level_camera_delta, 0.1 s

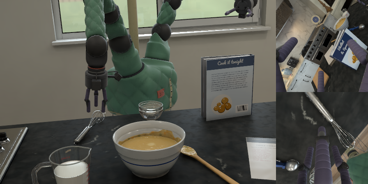R -186 433 1228, -12 99 12, -90 -16 40, 50. L 448 122 1597, -50 7 -86, -77 42 48, 102. Camera 550, -2 30 95, 100 6 0

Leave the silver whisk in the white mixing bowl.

R461528476504483512500 L500500500500500500500
